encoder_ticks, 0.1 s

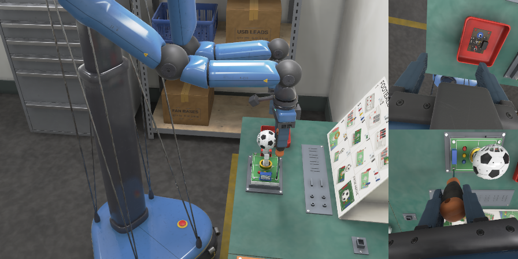R joints -38 43 49 0 -92 -9, 550 150 209, 0 0 -100, -73 69 0, 33. L joints 36 -5 103 0 -98 0, 342 408 116, 0 0 -100, 59 -81 0, 84. Torso joints 832. Base. Camera 1123 -775 1045, -57 56 -60, 72 70 -3
1616,2542,2602,2046,1000,1949,33,2461,1988,3223,2049,935,2043,84,832,0,0,2048

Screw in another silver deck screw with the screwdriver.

1617,2543,2601,2047,1001,1613,0,2462,1988,3223,2049,936,2043,84,832,0,0,2048
